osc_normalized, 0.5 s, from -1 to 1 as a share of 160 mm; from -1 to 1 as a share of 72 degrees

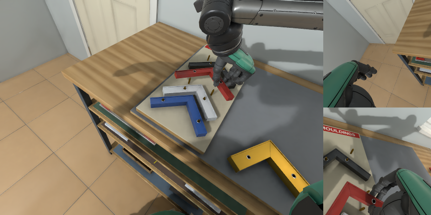R 454 -310 887, 3 0 -100, -8 -100 0, 13, tips 15 32 124, 25 59 126, 7 60 125, -11 43 56, -22 42 51. L 426 233 1020, 0 0 -100, -100 0 0, 96, tips 15 12 123, 21 -106 124, 4 -106 125, -12 -107 122, -28 -104 102. Base. Head -17 37. Camera 194 -25 1171, 58 -23 -78, -28 -96 8

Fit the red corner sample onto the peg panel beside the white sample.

[0.000, 0.025, -0.018, 0.002, -0.006, -0.043, 0.99, 0.000, 0.000, 0.000, 0.000, 0.000, 0.000, 0.000, 0.000, 0.000, 0.000, 0.000, 0.000, 0.000, 0.000, 0.000, 0.000, 0.000, 0.000, 0.000, 0.000, 0.000, -1.00, 0.000, 0.000, 0.000, 0.000, 0.000, 0.000, 0.000, 0.000, 0.000, 0.000, 0.000, 0.000, 0.000, 0.000, 0.000, 0.000, 0.000, 0.000, 0.000, 0.000]
